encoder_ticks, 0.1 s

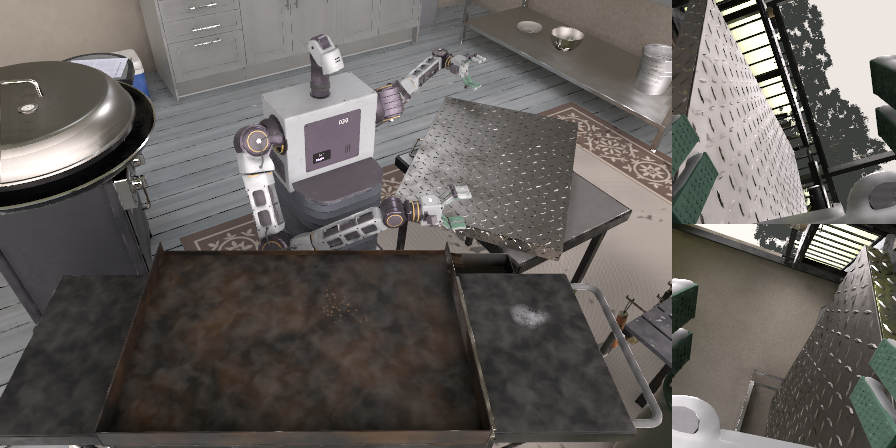R joints 33 9 -53 107 -144 24 89, 526 245 889, 44 90 4, 3 3 -100, 112. L joints -56 33 115 45 -48 100 5, -140 884 886, 98 20 3, -3 -3 100, 112. Torso joints 129. Camera 1362 -700 1928, -64 36 -68, 49 87 0
2423,2155,1442,3267,405,2324,3061,112,1414,2420,3354,2563,1501,3183,2105,112,129

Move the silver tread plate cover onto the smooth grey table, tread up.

2422,2157,1442,3269,406,2324,3061,112,1415,2416,3354,2567,1501,3183,2105,112,129
